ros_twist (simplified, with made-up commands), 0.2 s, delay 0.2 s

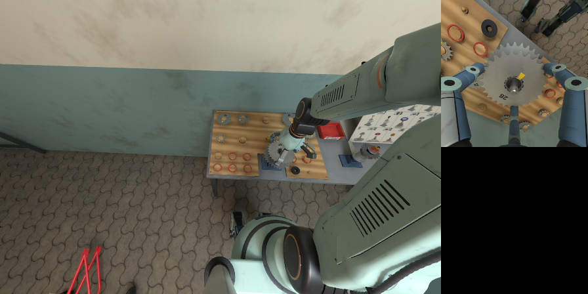R 326 -41 934, -1 0 -100, -8 100 0, 109, tips 0 -64 147, 54 31 147, -53 30 147. Base. Camera 36 212 1509, 46 2 -89, 4 -100 0

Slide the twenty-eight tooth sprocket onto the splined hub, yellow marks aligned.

twist: {linear: {x: 0.000, y: 0.000, z: -0.012}, angular: {x: 0.00, y: 0.00, z: 0.00}}
gripper: {position: 0.094}
thumb: {thumb_x: 0.000, thumb_y: 0.000, thumb_z: 0.000}
index: {index_x: 0.000, index_y: 0.000, index_z: 0.000}
middle: {middle_x: 0.000, middle_y: 0.000, middle_z: 0.000}
cmd_vel: {linear: {x: 0.000, y: 0.000}, angular: {z: 0.00}}
